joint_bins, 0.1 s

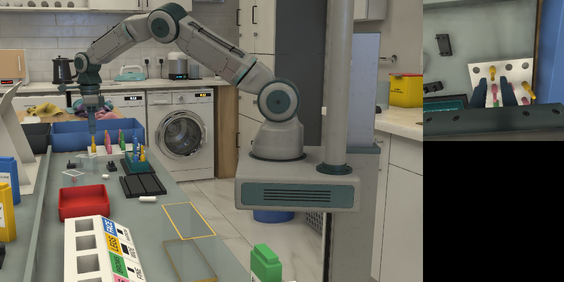R joints 3 51 -23 68 19 64 -50, 677 -176 100, 0 -1 -100, 40 -92 1, 22. Torso joints 537. Base. Camera 110 1258 381, 11 -97 -21, -99 -11 -1

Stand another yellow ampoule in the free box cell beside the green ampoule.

128 129 128 129 128 126 128 52 128 128 128 128
